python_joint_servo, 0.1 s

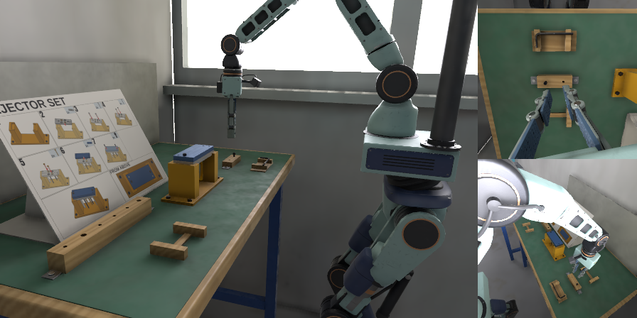R joints 4 30 4 100 -2 51 -17, 531 -3 119, 0 1 -100, -30 95 1, 26. Torso joints 384. Base. Camera 98 1122 346, 33 -91 -26, -94 -34 2
arm.servo_j([0.072, 0.516, 0.076, 1.739, -0.031, 0.886, -0.288])
arm.gripper.move(0.026)
torso.move(0.384)
base.move(0.000, 0.000, 0.000)

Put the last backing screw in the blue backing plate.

arm.servo_j([0.106, 0.580, 0.069, 1.763, -0.037, 0.797, -0.332])
